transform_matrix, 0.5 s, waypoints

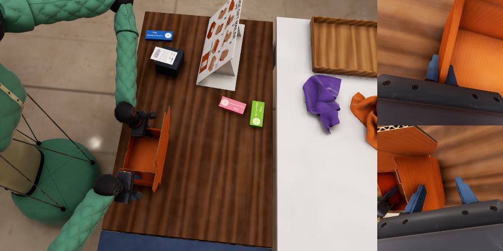R 643 -180 131, 33 27 -90, 0 -96 -29, 62. L 645 97 26, 42 -1 -91, -3 -100 0, 9. Base. Camera 876 -509 1480, -4 42 -91, 99 11 0
right matrix: 0.944 -0.004 0.331 0.643 -0.098 -0.958 0.269 -0.180 0.316 -0.286 -0.905 0.131; gripper: 0.062
left matrix: 0.907 -0.027 0.420 0.645 -0.026 -1.000 -0.009 0.097 0.420 -0.003 -0.908 0.026; gripper: 0.009
base: 0.000 0.000 0.000

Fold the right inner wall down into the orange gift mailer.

right matrix: 0.944 -0.004 0.330 0.644 -0.098 -0.958 0.269 -0.144 0.315 -0.286 -0.905 0.129
left matrix: 0.896 -0.014 0.444 0.645 -0.011 -1.000 -0.009 0.095 0.444 0.004 -0.896 0.020; gripper: 0.000
